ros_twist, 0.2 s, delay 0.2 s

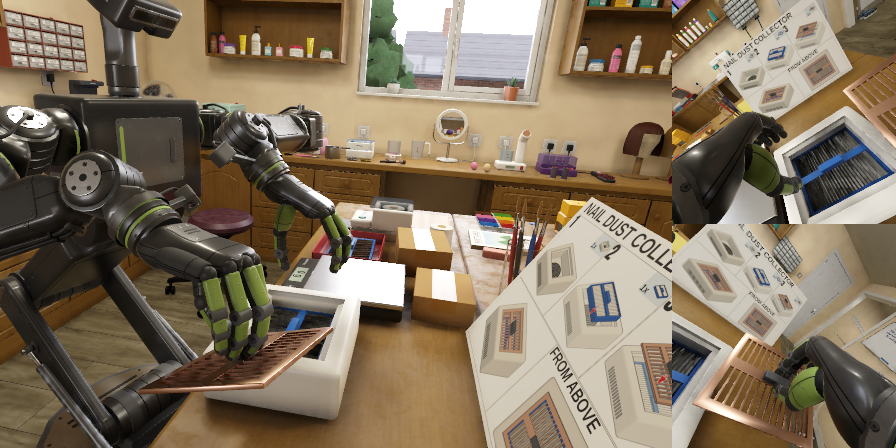R 621 -321 146, 41 -6 -91, 90 18 40, 9, tips 15 32 123, 22 56 126, 4 57 126, -12 49 122, -28 51 109. L 563 -102 143, 16 -7 -99, -95 -28 -13, 64, tips 15 -7 124, 21 -86 125, 4 -86 125, -13 -87 122, -27 -89 109. Base. Camera 874 -617 394, -44 85 -30, 88 48 6

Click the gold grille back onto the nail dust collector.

right_twist: {linear: {x: -0.065, y: 0.204, z: -0.017}, angular: {x: 0.25, y: 0.44, z: 0.22}}
right_gripper: {position: 0.000}
right_thumb: {thumb_x: 0.000, thumb_y: 0.000, thumb_z: 0.000}
right_index: {index_x: 0.000, index_y: 0.000, index_z: 0.000}
right_middle: {middle_x: 0.000, middle_y: 0.000, middle_z: 0.000}
right_ring: {ring_x: 0.000, ring_y: 0.000, ring_z: 0.000}
right_little: {little_x: 0.000, little_y: 0.000, little_z: 0.000}
left_twist: {linear: {x: -0.015, y: 0.226, z: 0.004}, angular: {x: 0.03, y: -0.38, z: -0.12}}
left_gripper: {position: 0.064}
left_thumb: {thumb_x: 0.000, thumb_y: -0.006, thumb_z: 0.001}
left_index: {index_x: 0.000, index_y: 0.000, index_z: 0.000}
left_middle: {middle_x: 0.000, middle_y: 0.000, middle_z: 0.000}
left_ring: {ring_x: 0.000, ring_y: 0.000, ring_z: 0.000}
left_little: {little_x: 0.000, little_y: 0.000, little_z: 0.000}
cmd_vel: {linear: {x: 0.000, y: 0.000}, angular: {z: 0.00}}
